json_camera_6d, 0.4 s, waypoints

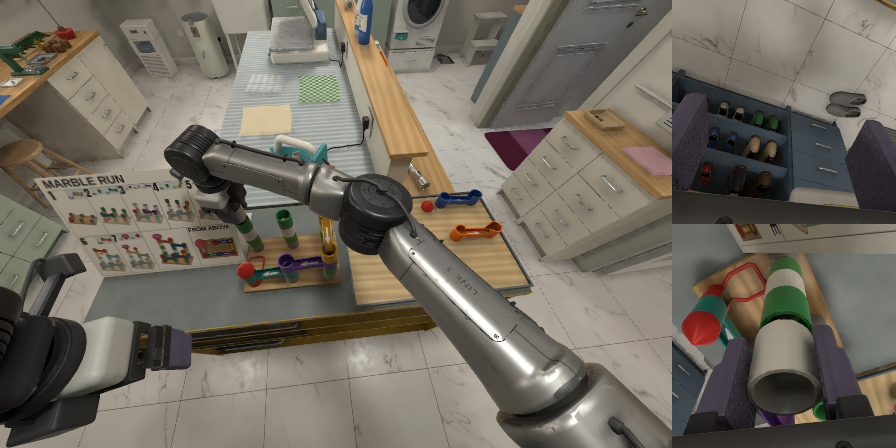R -247 -32 544, 0 54 84, 16 -83 53, 39. L -238 169 265, 0 54 84, 95 -26 16, 94. Base. Head -18 57. Camera 653, 0 -54 -84
{"right": {"position": [-0.247, -0.032, 0.544], "rotation": [-0.986, -0.140, 0.087, 0.165, -0.831, 0.532], "gripper": 0.039}, "left": {"position": [-0.238, 0.169, 0.265], "rotation": [-0.308, -0.802, 0.512, 0.952, -0.260, 0.165], "gripper": 0.094}, "base": [0.000, 0.000, 0.000], "head": [-0.313, 1.003]}

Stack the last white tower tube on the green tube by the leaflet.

{"right": {"position": [-0.247, -0.025, 0.556], "rotation": [-0.986, -0.141, 0.087, 0.165, -0.830, 0.532], "gripper": 0.029}, "left": {"position": [-0.238, 0.169, 0.265], "rotation": [-0.308, -0.802, 0.512, 0.952, -0.259, 0.165], "gripper": 0.094}, "base": [0.000, 0.000, 0.000], "head": [-0.313, 1.003]}
